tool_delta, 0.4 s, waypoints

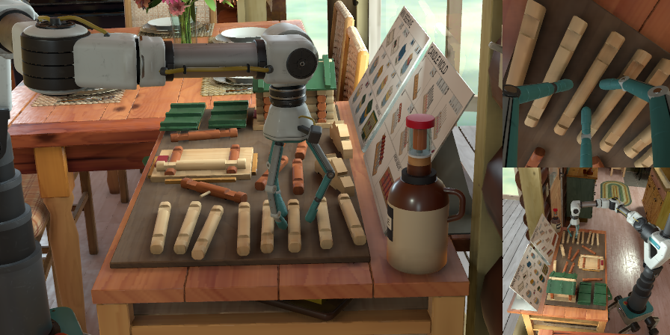R 44 584 1315, 0 100 0, -100 0 3, 44, tips 0 -29 199, 25 14 199, -25 14 199. Base. Camera 620, -2 35 94, 100 4 0

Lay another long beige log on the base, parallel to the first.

R500500507499501500502t500499500i501501500m499501500 B500500500
